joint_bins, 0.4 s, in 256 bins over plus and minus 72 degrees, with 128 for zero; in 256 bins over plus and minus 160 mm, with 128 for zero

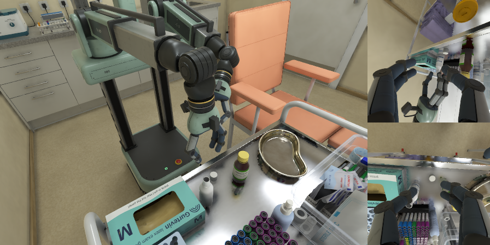R joints -5 90 219 2 -85 -92, 707 -108 912, 8 5 -100, -12 99 4, 47, tips 0 -32 145, 12 31 147, -12 31 147. L joints -3 77 49 55 -57 -158, 602 -24 908, 39 -71 -59, 78 60 -19, 50, tips 0 35 145, 12 -33 146, -12 -33 146. Torso joints 650. Camera 988 -336 1312, -67 39 -63, 54 84 -6

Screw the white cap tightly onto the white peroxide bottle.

126 125 135 126 131 126 97 128 128 128 128 128 128 128 128 128 122 127 137 126 134 119 103 128 128 128 128 128 128 128 128 128 128
